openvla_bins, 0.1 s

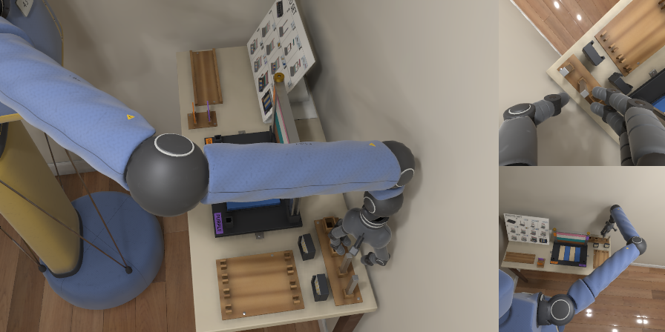R 261 213 1137, -4 56 83, -80 -51 31, 38, tips 0 -34 176, 15 27 178, -15 27 177. Base. Camera 2066, 0 -58 -81

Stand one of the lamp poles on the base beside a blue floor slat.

128 129 130 128 128 128 55 128 127 129 128 128 129 128 128 129 128 128 128
